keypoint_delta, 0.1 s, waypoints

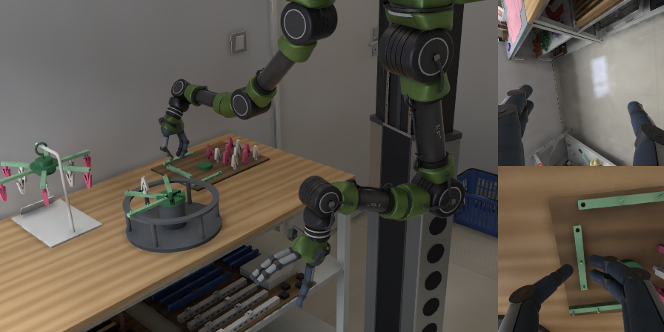R -315 878 2087, 0 100 0, 73 0 69, 21, tips 0 -20 145, 12 19 146, -12 19 147. L 28 831 1161, -63 71 -32, 63 71 31, 126, tips 0 75 145, 12 -74 147, -12 -74 147. Base. Camera 955, -2 41 91, 100 5 0

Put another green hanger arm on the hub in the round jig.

R499547499496500497504500503t500501500i500500500m500500500 L500500501 B500500500
